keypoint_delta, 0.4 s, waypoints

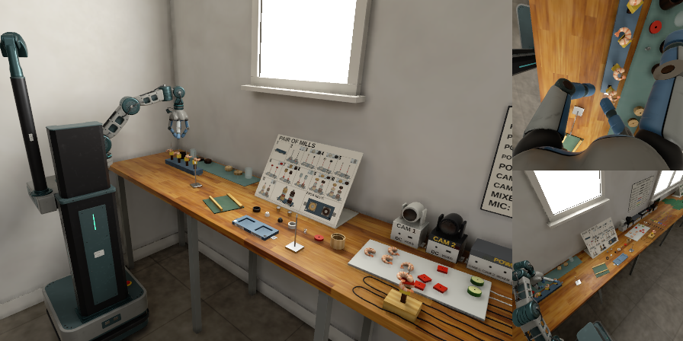R -468 459 1968, -4 100 0, 98 4 19, 20, tips 0 -19 157, 124 0 138, 0 20 158, -124 0 139. Base. Camera 1558, 1 33 94, 100 -2 0

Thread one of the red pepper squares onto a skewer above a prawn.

R501500499503500502494500500t500500500i499500501m500500500r500500499 B455500501
